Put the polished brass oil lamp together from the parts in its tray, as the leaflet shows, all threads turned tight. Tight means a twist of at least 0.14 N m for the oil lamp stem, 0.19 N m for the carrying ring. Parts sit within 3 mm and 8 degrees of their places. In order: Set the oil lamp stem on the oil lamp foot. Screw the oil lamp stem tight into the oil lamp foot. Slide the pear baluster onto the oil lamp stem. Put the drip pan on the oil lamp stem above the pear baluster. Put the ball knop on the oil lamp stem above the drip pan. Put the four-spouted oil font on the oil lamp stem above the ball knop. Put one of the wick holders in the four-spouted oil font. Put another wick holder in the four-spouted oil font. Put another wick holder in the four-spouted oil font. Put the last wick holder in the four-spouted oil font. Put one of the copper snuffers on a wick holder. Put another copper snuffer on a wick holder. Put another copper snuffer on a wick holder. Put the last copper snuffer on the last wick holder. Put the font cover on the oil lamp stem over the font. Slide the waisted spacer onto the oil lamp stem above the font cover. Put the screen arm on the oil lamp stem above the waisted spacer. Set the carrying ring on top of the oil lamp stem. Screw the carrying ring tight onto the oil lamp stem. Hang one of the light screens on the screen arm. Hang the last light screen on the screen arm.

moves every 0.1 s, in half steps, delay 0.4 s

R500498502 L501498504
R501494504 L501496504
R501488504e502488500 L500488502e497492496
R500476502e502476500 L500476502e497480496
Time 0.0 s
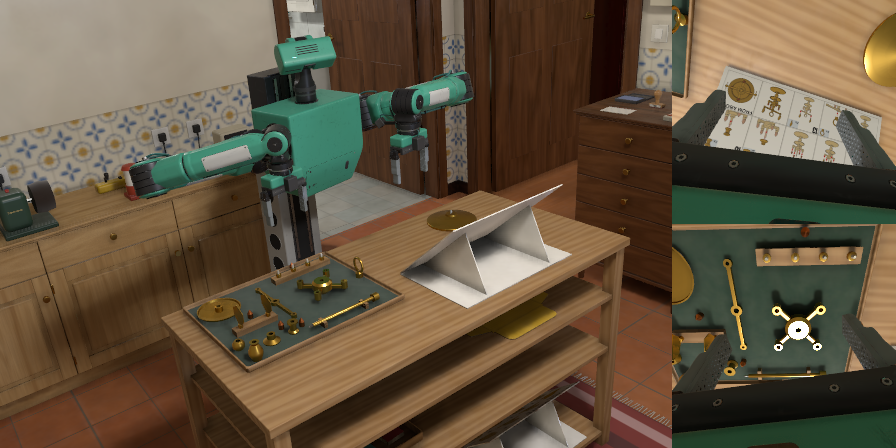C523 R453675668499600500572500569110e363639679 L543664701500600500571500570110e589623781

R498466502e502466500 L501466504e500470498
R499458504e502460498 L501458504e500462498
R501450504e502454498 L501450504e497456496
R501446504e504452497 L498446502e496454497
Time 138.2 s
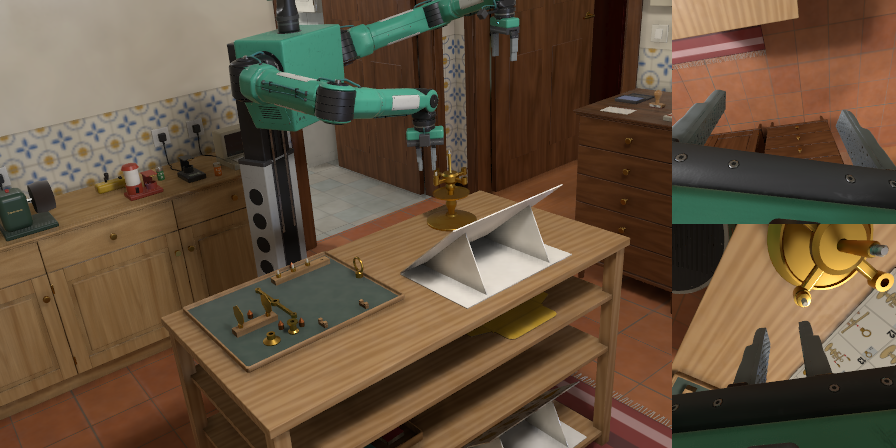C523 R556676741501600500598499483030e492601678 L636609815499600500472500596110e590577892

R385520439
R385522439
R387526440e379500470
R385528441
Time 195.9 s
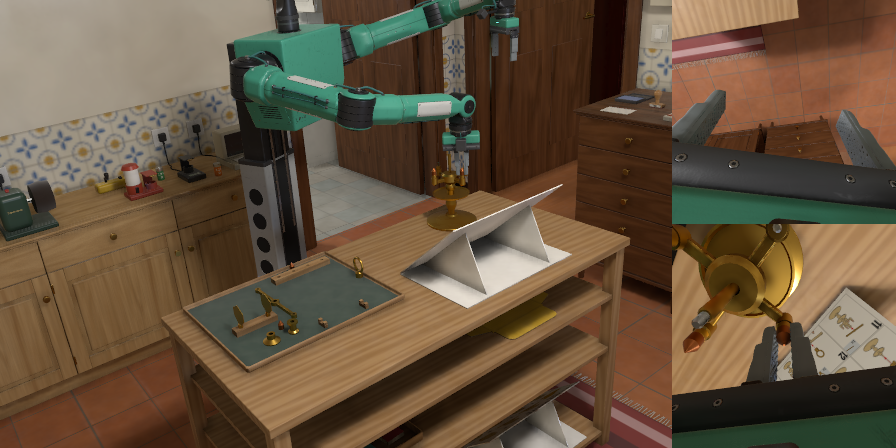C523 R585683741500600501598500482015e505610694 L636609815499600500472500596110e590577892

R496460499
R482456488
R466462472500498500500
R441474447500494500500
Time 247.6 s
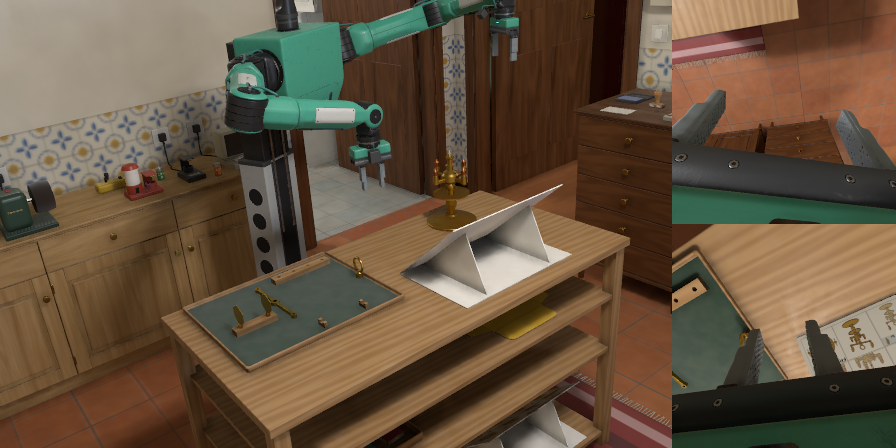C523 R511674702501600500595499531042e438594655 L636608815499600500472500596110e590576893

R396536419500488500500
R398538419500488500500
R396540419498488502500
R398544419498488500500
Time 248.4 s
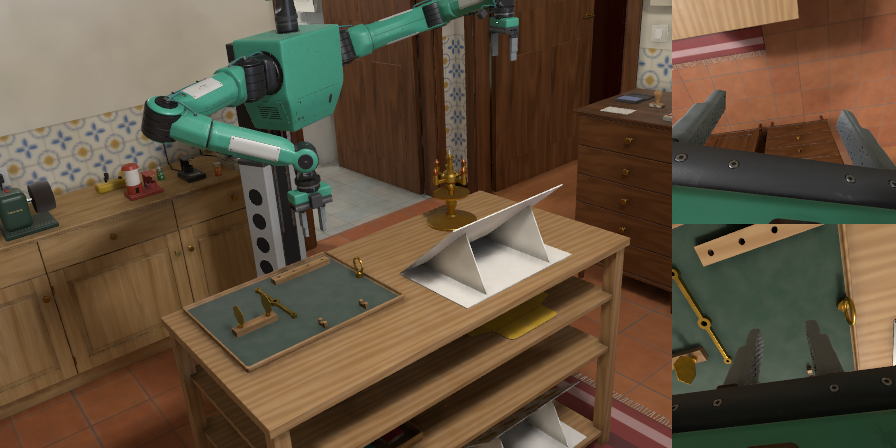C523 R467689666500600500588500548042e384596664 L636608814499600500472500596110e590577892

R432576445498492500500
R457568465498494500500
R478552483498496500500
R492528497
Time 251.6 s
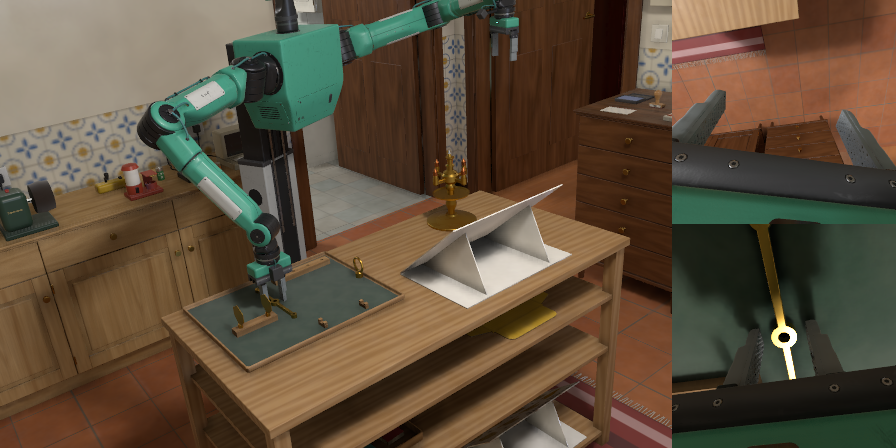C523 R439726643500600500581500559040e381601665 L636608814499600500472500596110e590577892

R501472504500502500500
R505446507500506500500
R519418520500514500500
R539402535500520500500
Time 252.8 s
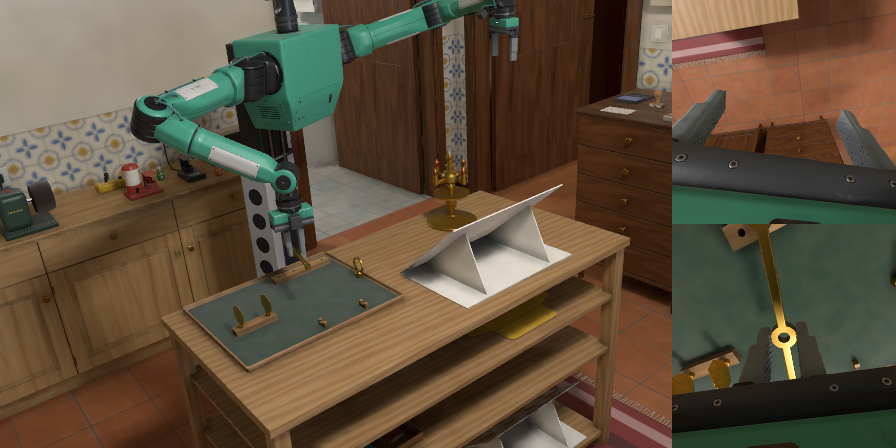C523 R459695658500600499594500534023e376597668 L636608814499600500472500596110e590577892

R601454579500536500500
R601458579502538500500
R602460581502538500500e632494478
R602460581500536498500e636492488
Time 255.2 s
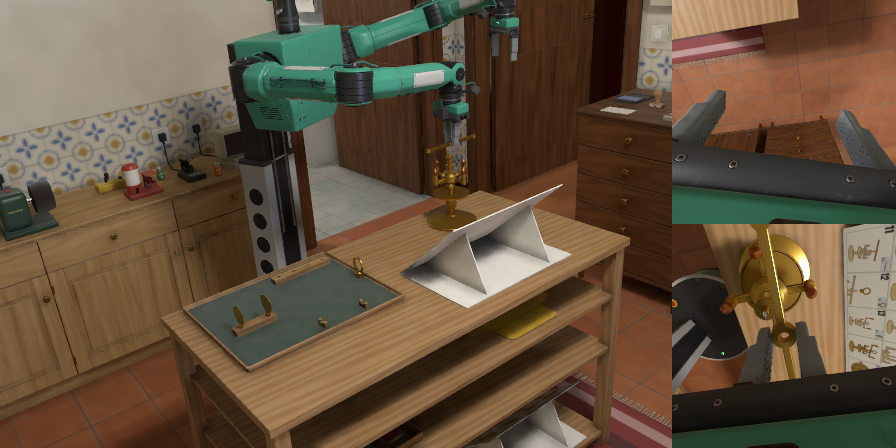C523 R579660749499600500556501417023e506594692 L636609815499600500472500596110e590577892

R495500511
R492506527500498500500
R490514534500496500500
R493522523
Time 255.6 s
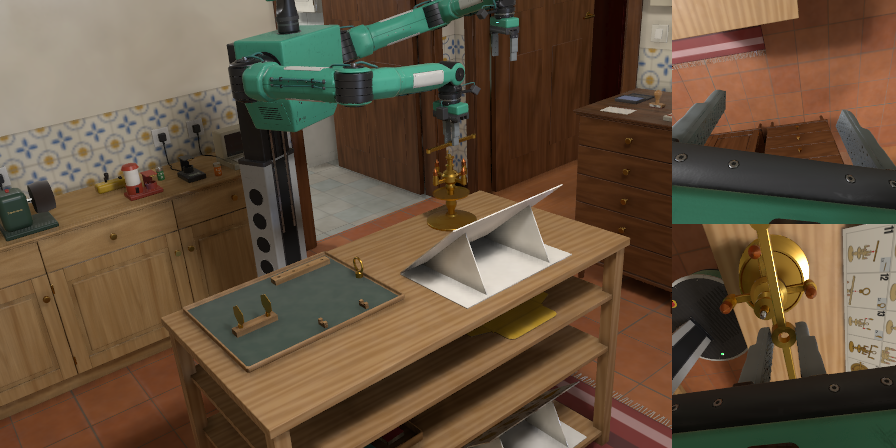C523 R579660749500600500556501417023e505594692 L636609815499600500472500596110e590577892

R495528511500498500500
R496526503
R496522499
R496522499
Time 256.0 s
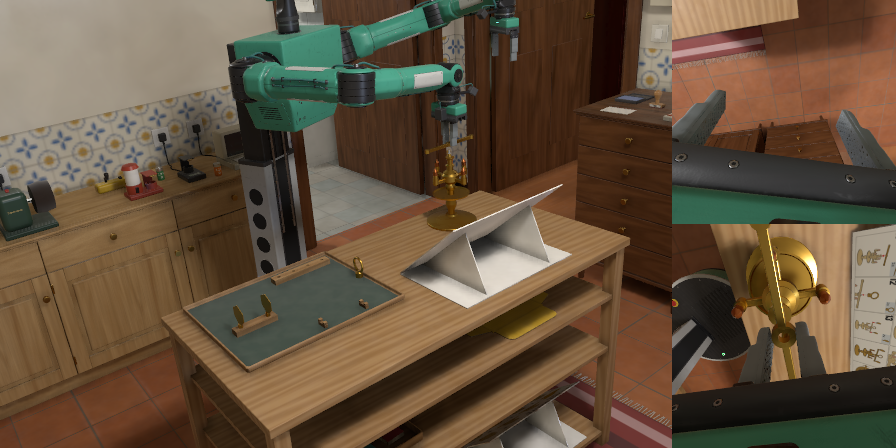C523 R578662754499600500557501418023e507595694 L636609815499600500472500596110e590577892

R496522499
R498518500
R498510498
hold
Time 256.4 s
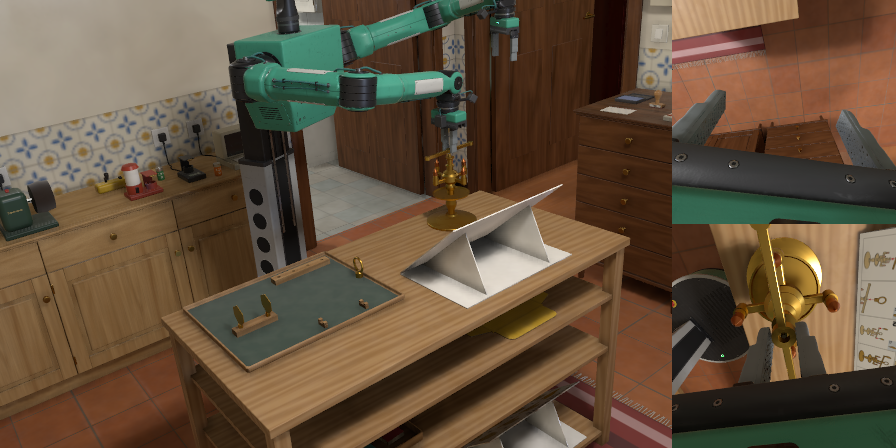C523 R578668755499600500558501418023e508598695 L636609815499600500472500596110e590577892

hold
hold
R498502498500500500515
hold
hold
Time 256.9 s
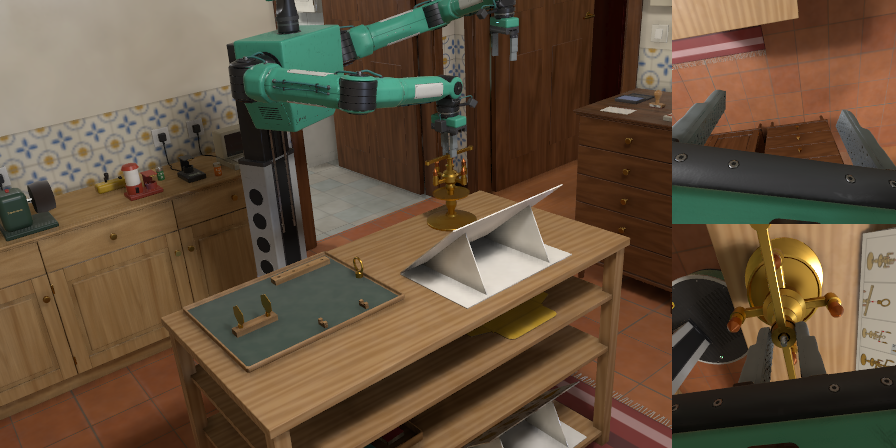C523 R578671755499600500558500418023e508600695 L636608815499600500472500596110e590577892

R496498501
R496488501
R496470501
R491458493500498500500
R482456484500492500500
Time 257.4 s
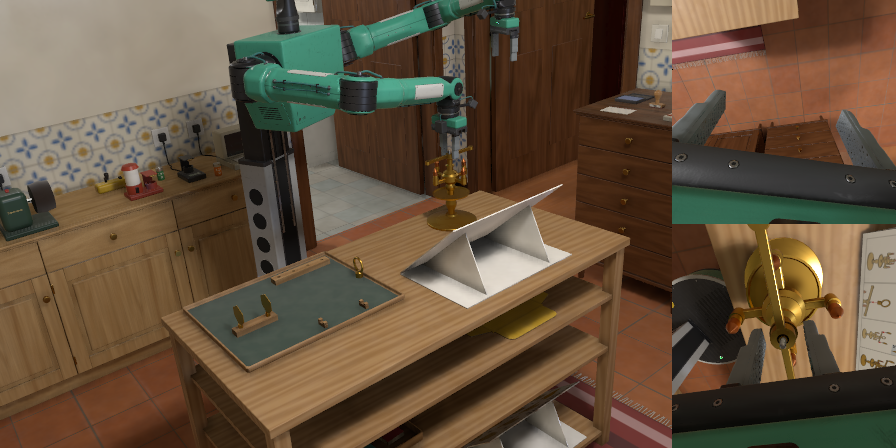C523 R578672755499600500558501418038e508600695 L636609815499600500472500596110e590577892

R463468465500484500500
R440482441500478500500
R421496422500470500500
R411508411500464500500
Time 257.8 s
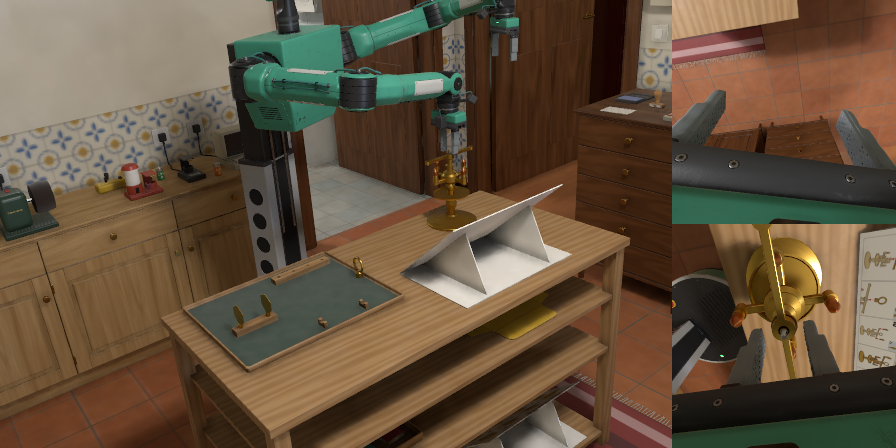C523 R578667755499600500558500419038e507597694 L636609815499600500472500596110e590577892

R409516407500460500500e409498423
R409522407500456500500
R411524409500454502500
R409530409498454502500
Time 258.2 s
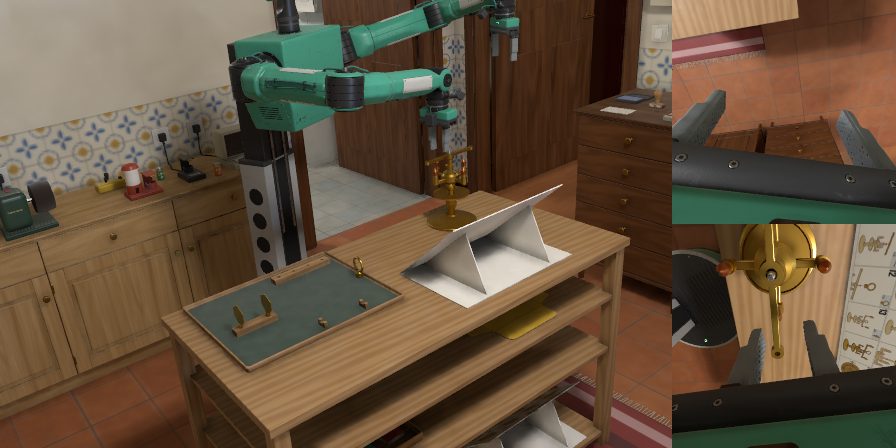C523 R567663743500600500570500429038e497595682 L636609815499600500472500596110e590577892

R411530409498454500500
R411532409500452500500
R411536409500452502500e393506466
R413538411500452500500e394504474
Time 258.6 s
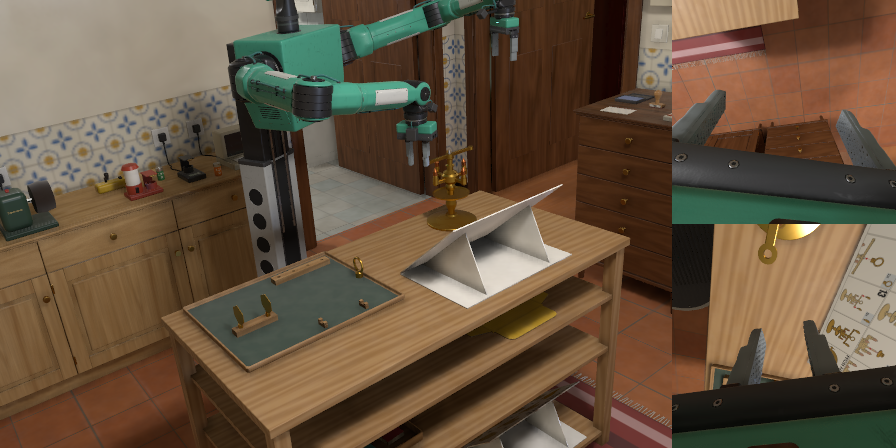C523 R548667724500600500589500455038e476595667 L636609815499600500472500596110e590577892

R414542413500452500500e392508480
R414548413498454500500e397512487
R416552414498456500500e406510494
R420560418498458500500e415514499
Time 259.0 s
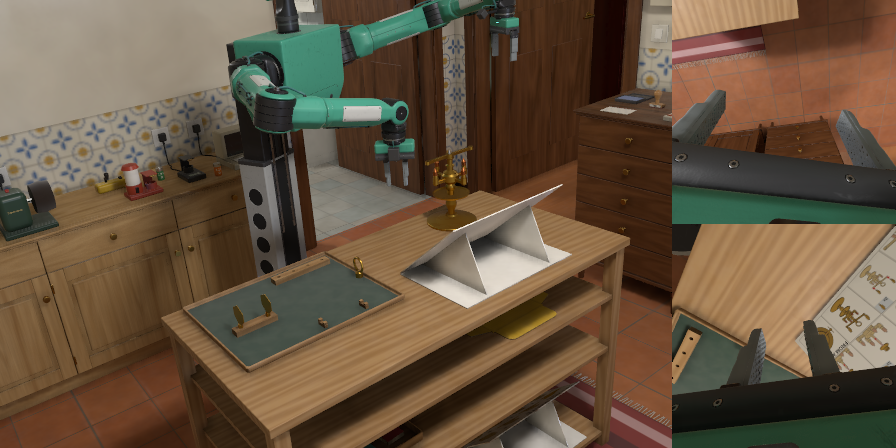C523 R529675704500600500599500488038e452597657 L636608815499600500472500596110e590577892

R430568427500462500500e436514503
R439576439500466502500
R458570457498472500500
R477560477498480500500
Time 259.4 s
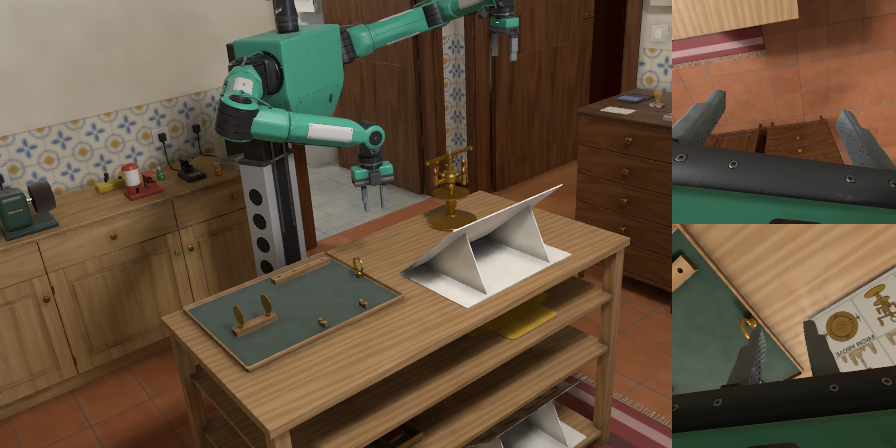C523 R511685686500600500598500522038e429599654 L636608815499600500472500596110e590577892

R491538491500490500500
hold
R498502502
hold
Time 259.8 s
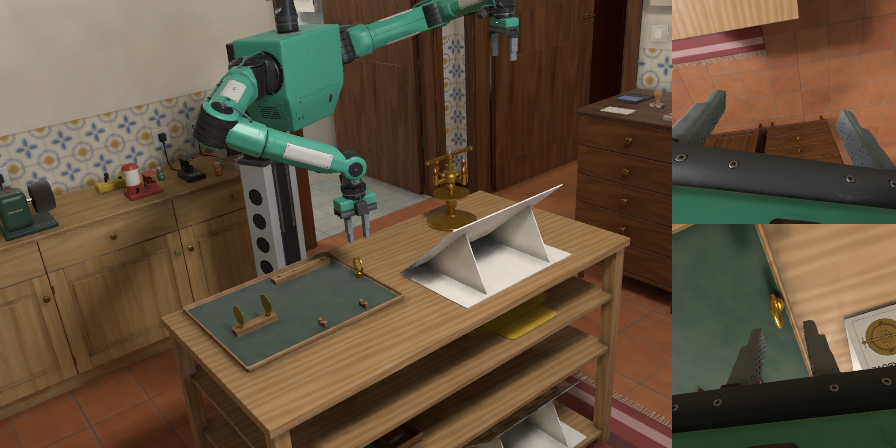C523 R499700672500600500589500546038e418602655 L636608814499600500472500596110e590577892

hold
hold
R498520500500496500500
R498540498498494500500
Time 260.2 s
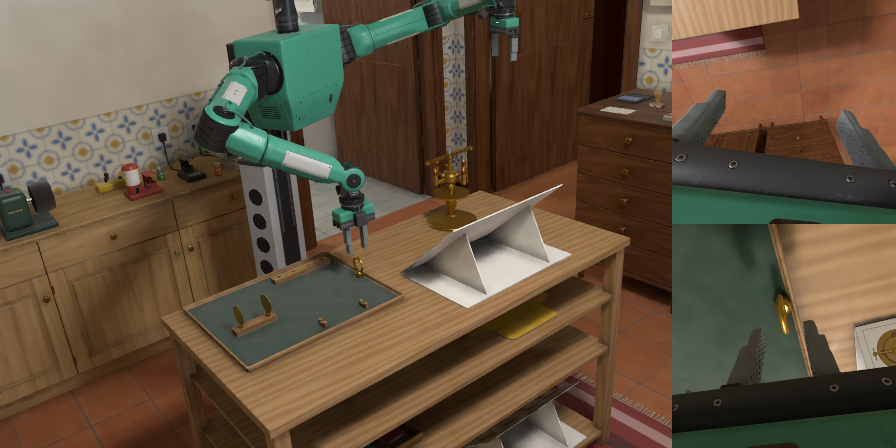C523 R498706671500600500587500550038e418604655 L636609814499600500472500596110e590577892

R496550499
R498542500
R498526500
hold
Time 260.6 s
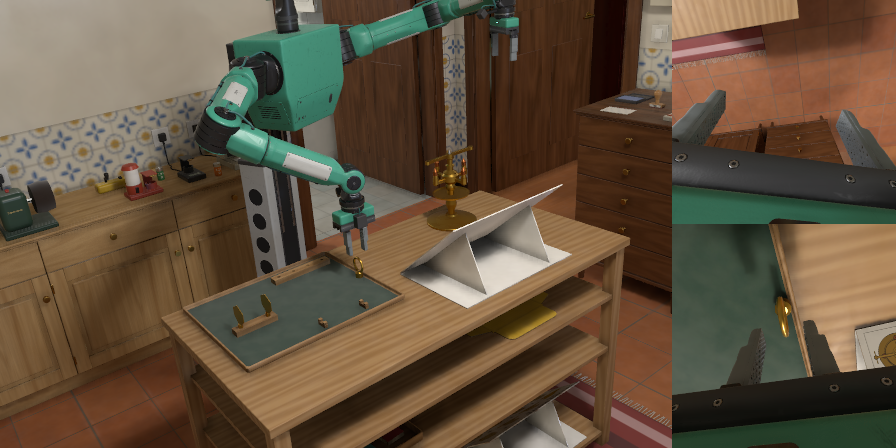C523 R498709671500600500586500551038e419605655 L636608815499600500472500596110e590577892

hold
hold
hold
hold
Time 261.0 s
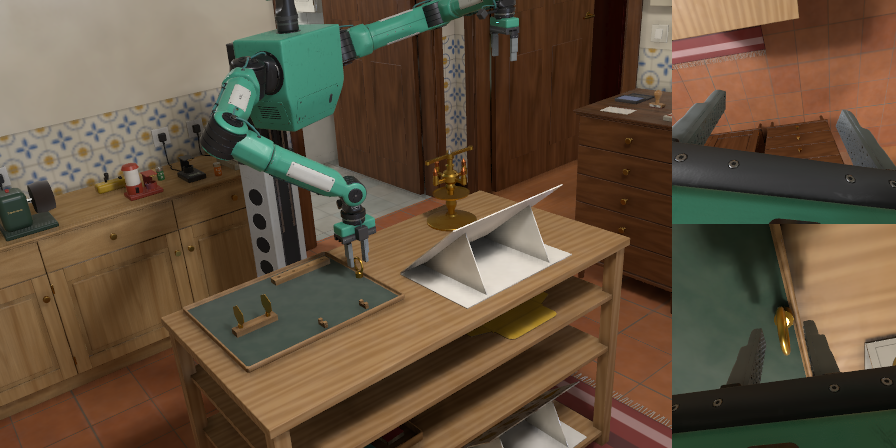C523 R497716671500600499585501552038e422608655 L636609814499600500472500596110e590577892

R496498501
hold
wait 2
R498498500500500500462
hold
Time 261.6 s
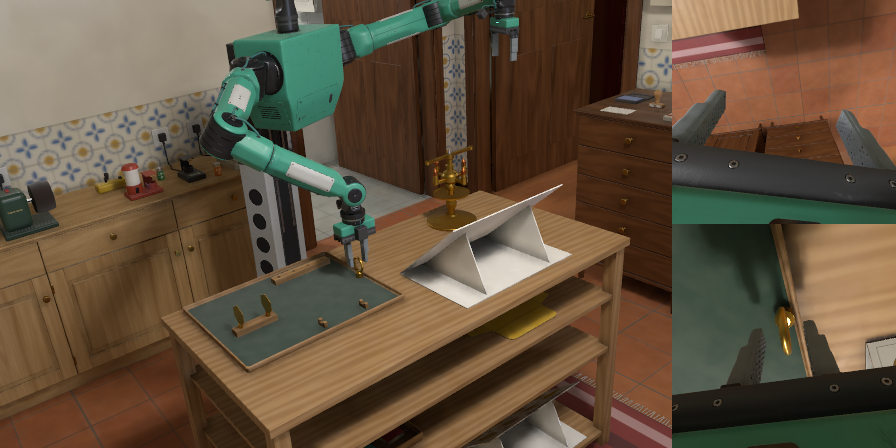C523 R497716671500600499585501552038e421608655 L636608814499600500472500596110e590577892

hold
hold
hold
hold
R498488500
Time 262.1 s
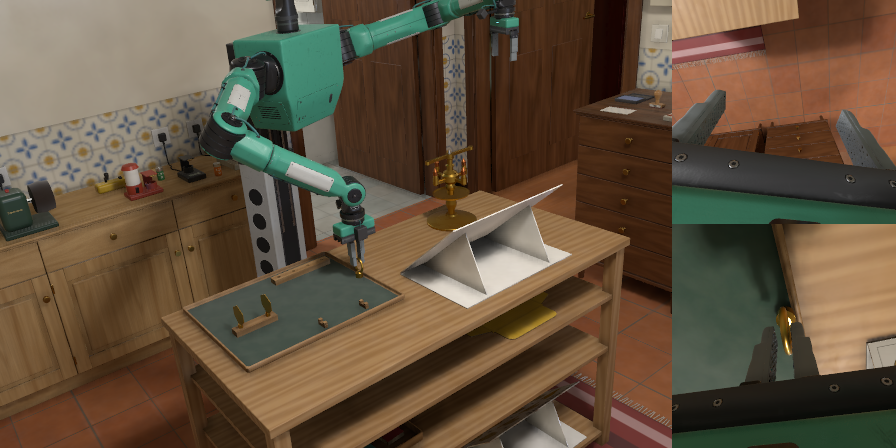C523 R497716671500600499585501552006e421608655 L636608815499600500472500596110e590577892

R494468499
R492448499
R494434501500502500500
R503418510500504500500e488466498
R520398526500506500500
R538390543500506500500
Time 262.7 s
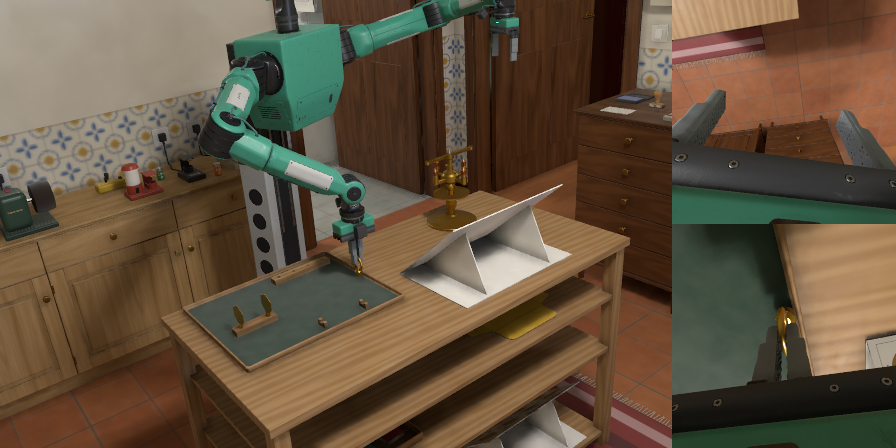C523 R497713670500600499585501552006e420607655 L636609814499600500472500596110e590577892

R555396561500506500500
R566408574502508500500
R573416581500510500500e593474498
R578426584500508500500e605472504
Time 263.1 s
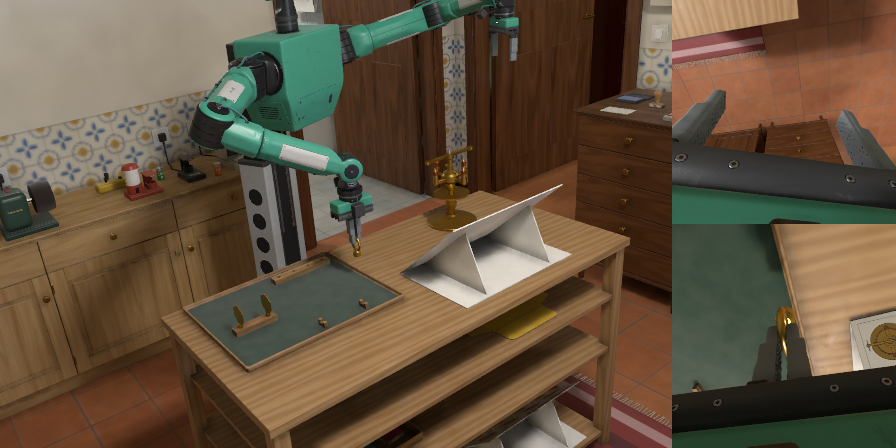C523 R498696673500600499587500550006e416600655 L636608814499600500472500596110e590577892

R580434586500508500500e612472509
R580440588502510500500
R583444592500510500500
R585450592500510500500
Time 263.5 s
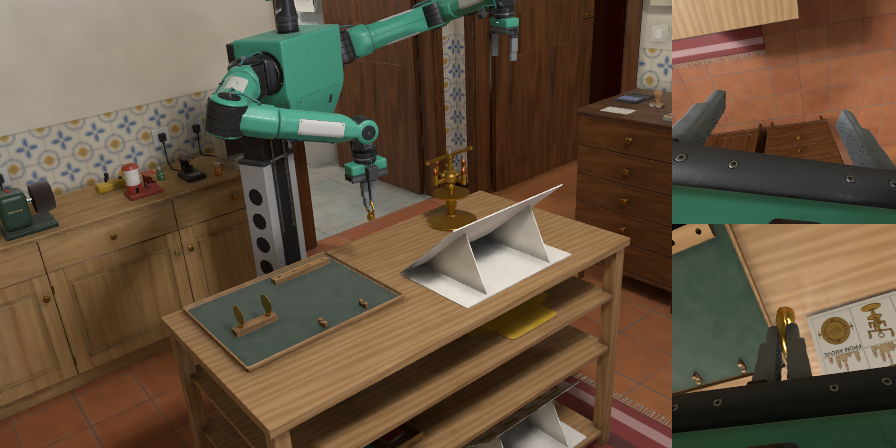C523 R512676687500600499590500544006e428595654 L636608814499600500472500596110e590577892

R587452591500510498500e619478543
R587456593502508498500e616478551
R585458594500508500500e613480560
R587462593500508500500e610488566
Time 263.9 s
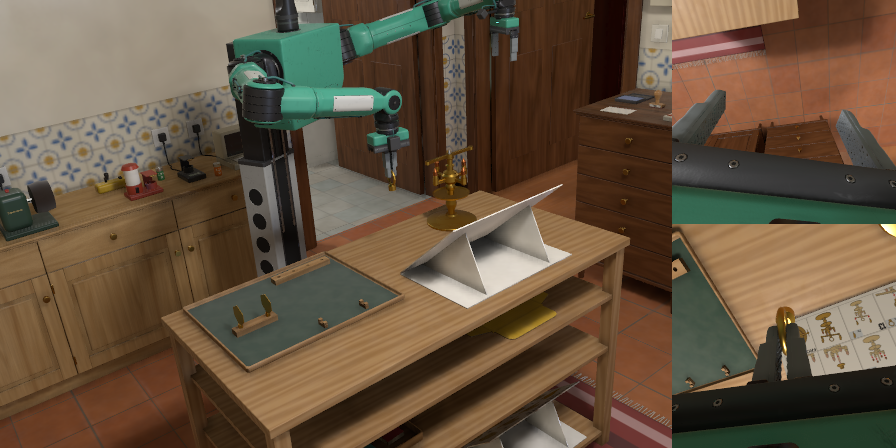C523 R529663706499600499593501538006e452590657 L636609815499600500472500596110e590576893

R587468593500508498500e605492573
R587474593502508498500e599494580
R583484590500508498500e590498583
R570494573500506498500e575504577
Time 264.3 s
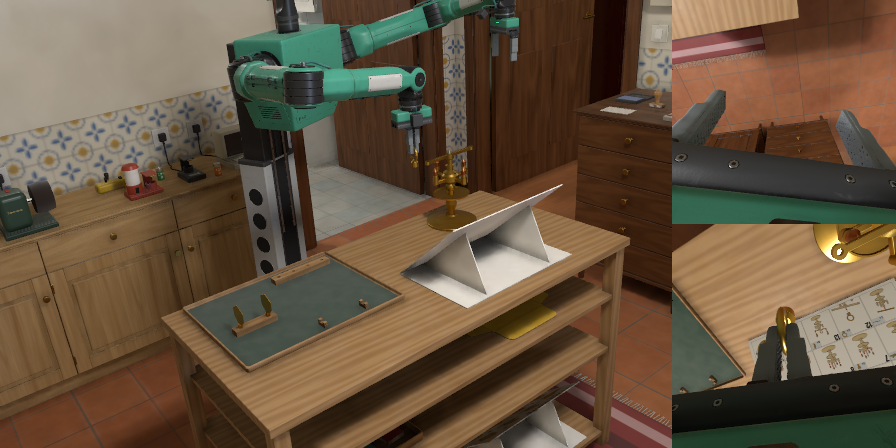C523 R549654725499600499595501532006e477585668 L636609815499600500472500596110e590577892

R549502552
R526506529
R507504509
hold
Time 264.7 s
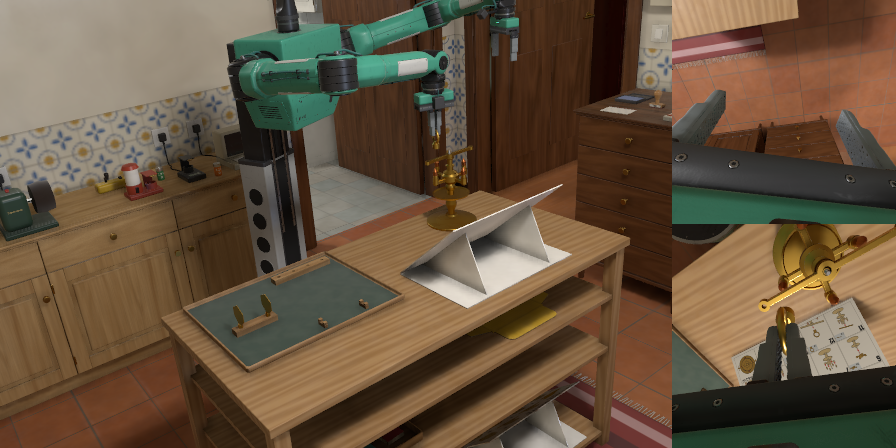C523 R568649745499600499597501526006e498583685 L636609815499600500472500596110e590577892

hold
hold
hold
hold
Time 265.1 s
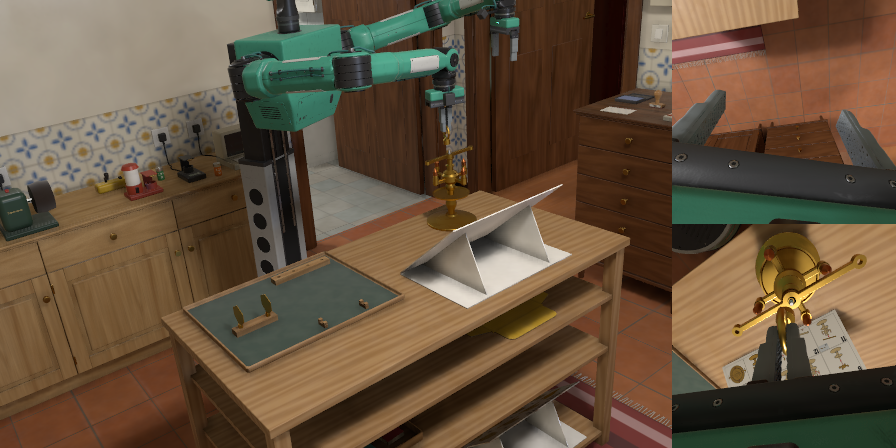C523 R576650753500600499597501524006e505584692 L636609815499600500472500596110e590577892

hold
hold
R503506506500506500500
R510516511500510500500
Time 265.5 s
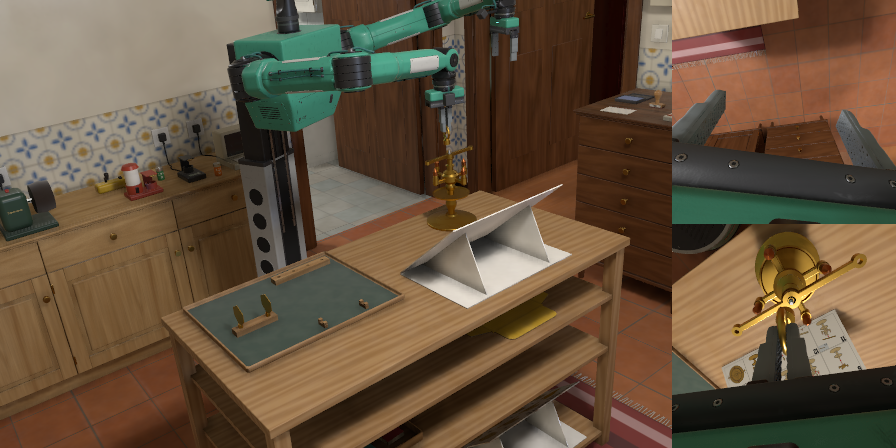C523 R576650753500600499597501525006e505584692 L636609815499600500472500596110e590577892

R507522509
R500520502
R496516499502502500500
R496514499
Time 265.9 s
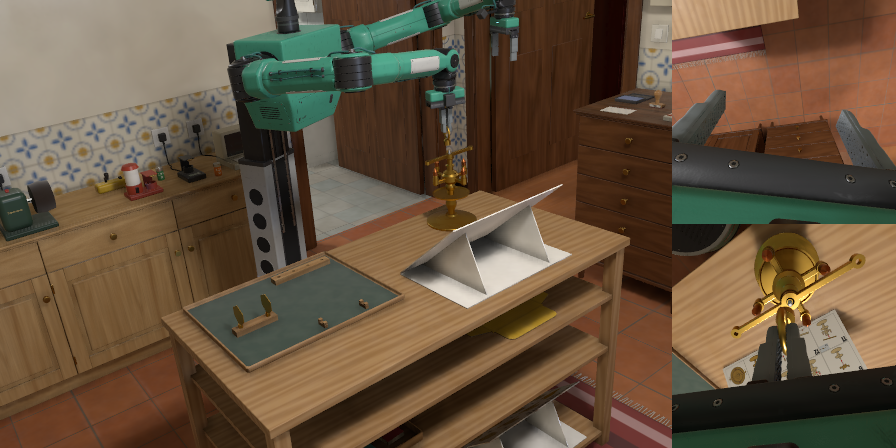C523 R576651754499600499598501522006e506585693 L636608815499600500472500596110e590577892

R498514500
R498514500
hold
hold
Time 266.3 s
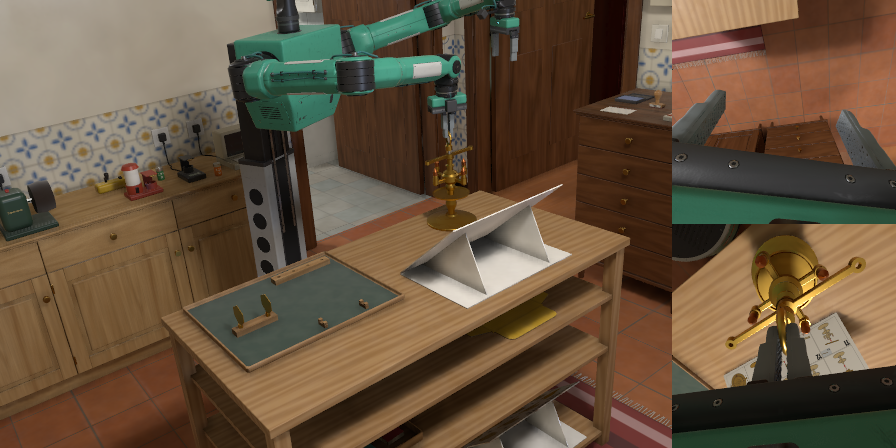C523 R577656754499600500598501519006e507587694 L636609815499600500472500596110e590577892

hold
hold
R494502499498516500500
R494502497498536500500
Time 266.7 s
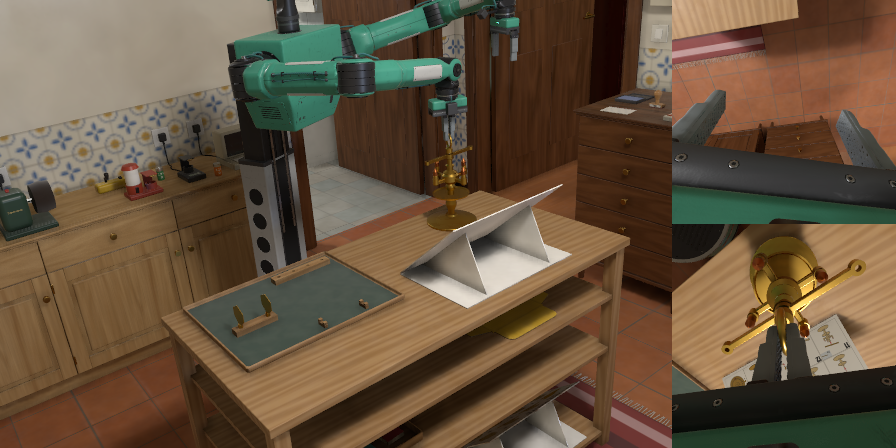C523 R578658755500600500598501519006e507589694 L636609815499600500472500596110e590577892

R494502497500566500500
R494502497500594500500
R494502497500608500500
R494502497500612500500
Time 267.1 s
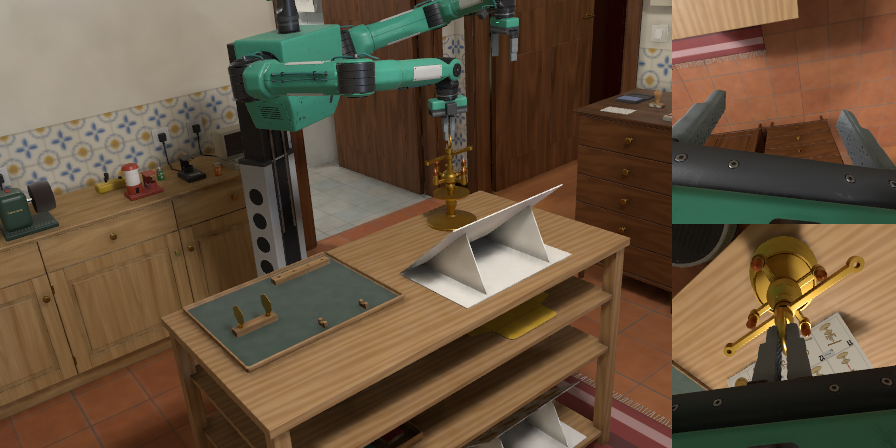C523 R578658755500600499599500512006e507589694 L636609815499600500472500596110e590577892

R494502497500614500500
R494502497500614500500e503494504
R494502497500612498500
R494502497498612498500
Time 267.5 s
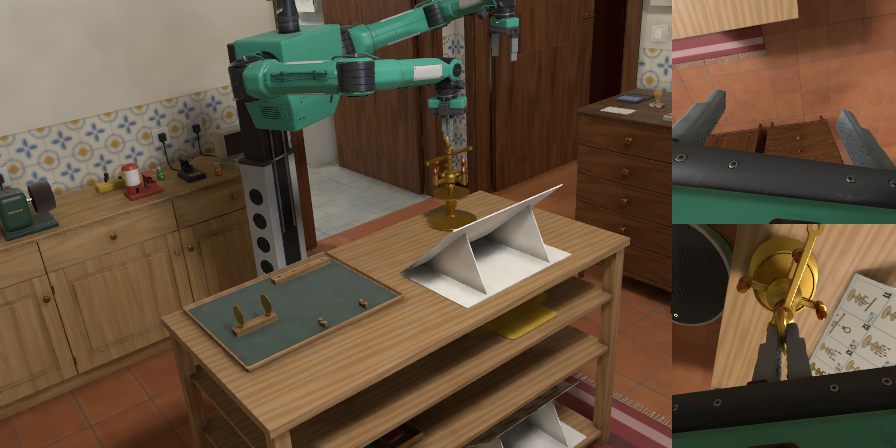C523 R578658755499600500585500447006e507588694 L636609815499600500472500596110e590577892

R494502497500614500500
R494500497500612500500
R494500497500612500500
R494500497500612500500
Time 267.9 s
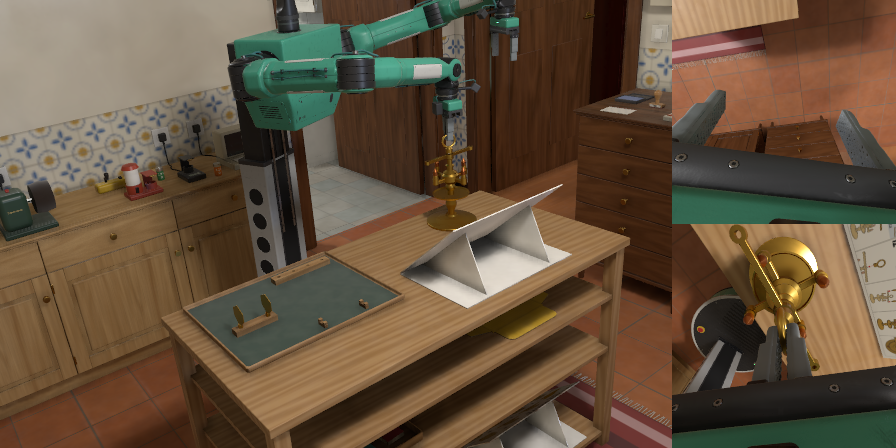C523 R578658755500600500519500402006e507586695 L636609815499600500472500596110e590577892

R494500497500614500500e503490506
R494500497500612500500
R494500497498612500500
R494500497498614500500
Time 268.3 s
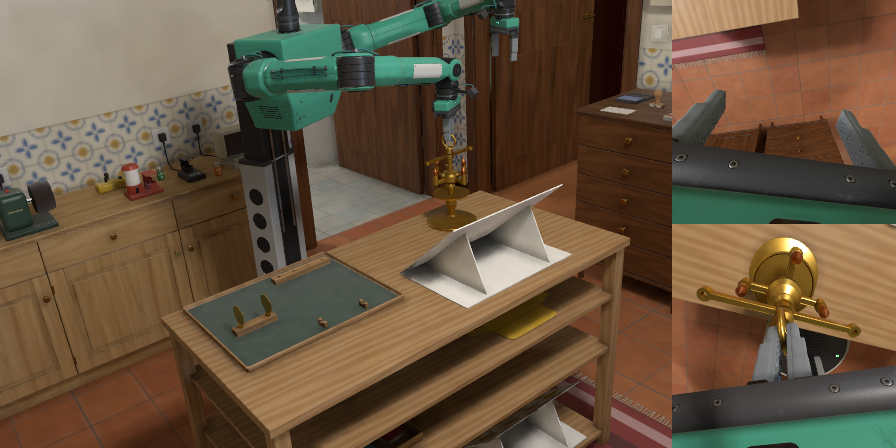C523 R578658755500600500442500419006e507585695 L636609815499600500472500596110e590577892

R494500497500612500500
R494500497500604500500
R494500497500568500500
R494500497500526500500
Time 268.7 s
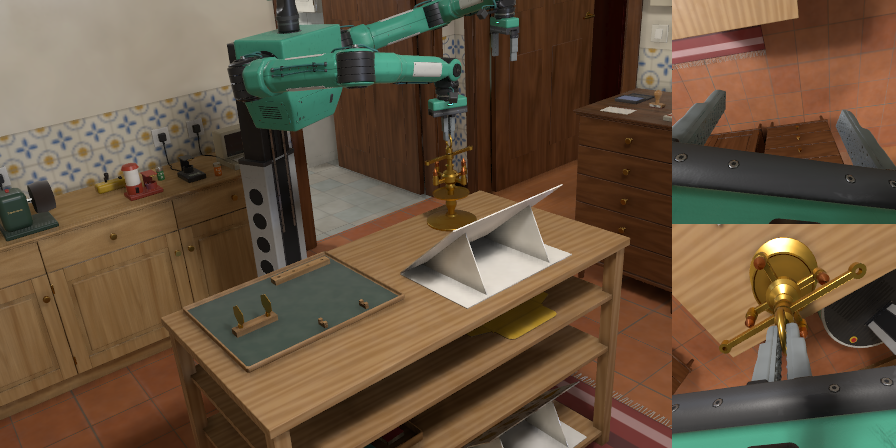C523 R578658755499600500401499487006e508583696 L636609815499600500472500596110e590577892

hold
hold
R494500497500502500540
R494500497500502500540
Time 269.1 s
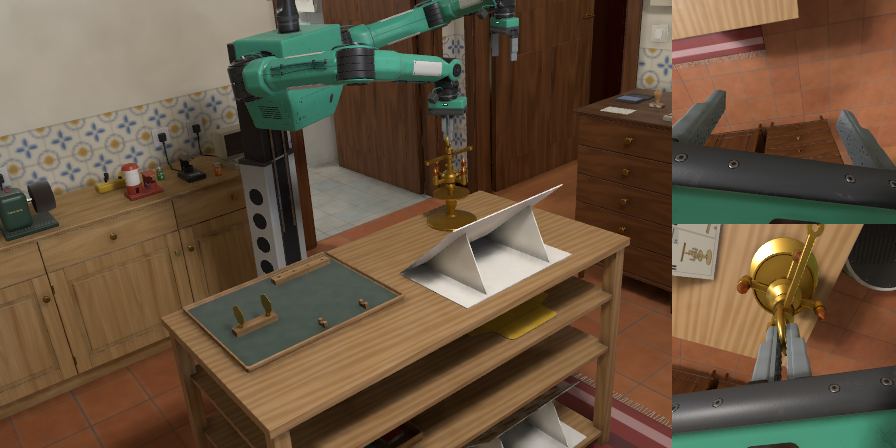C523 R578658755500600500411500545006e508581696 L636609815499600500472500596110e590577892

R494500499500500500540
R496498501500500500530
hold
hold
R498498498500492500500
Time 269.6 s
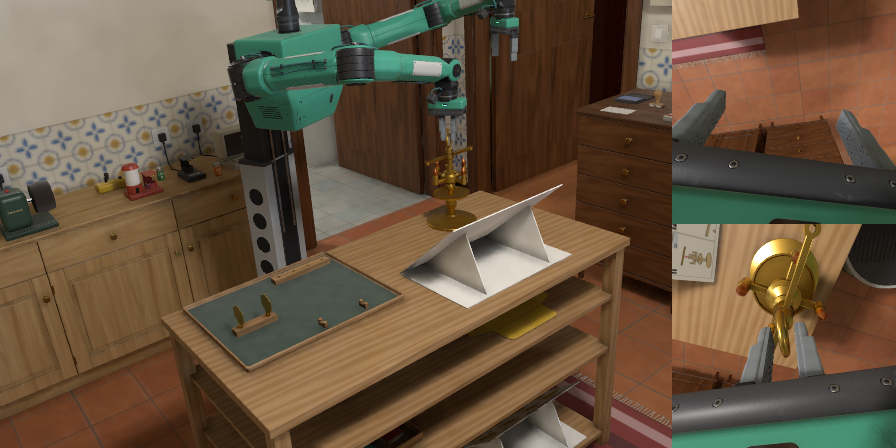C523 R577658755500600500411500546032e508581696 L636609815499600500472500596110e590577892

R498498498500454500500
R496498499500414500500
R496498499500396500500
R496498499500392500500
